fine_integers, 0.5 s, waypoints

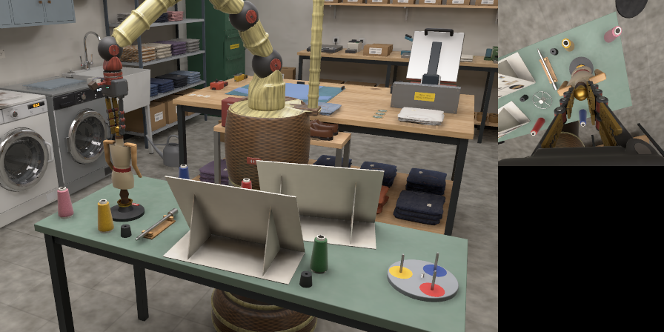R 546 -402 339, -1 1 -100, -37 -93 -1, 25. Base. Camera 1934 559 805, -89 -30 -35, -32 95 1
54557,-40220,33900,-30778,5922,118,2546,0,0,0

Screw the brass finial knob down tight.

54546,-40198,33905,-30711,6241,143,3563,7,10,-1
